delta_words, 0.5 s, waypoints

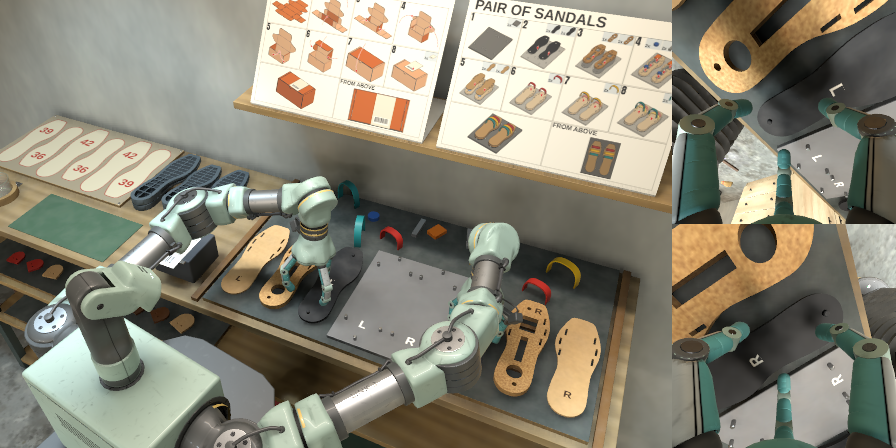R 266 1029 820, -9 98 -18, -99 -10 -7, 83, tips 0 -52 147, 42 24 146, -42 24 146. L -73 1003 949, -6 99 -10, 51 12 85, 83, tips 0 52 147, 42 -24 147, -42 -24 147. Base. Camera 1076, -1 65 76, 100 2 0

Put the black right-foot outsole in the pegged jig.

R right 0 open 5t500499500i503502500m497502500 L right 14 down 13 away 15 ccw 44 tipleft 7 open 5t500501500i503498500m497498500
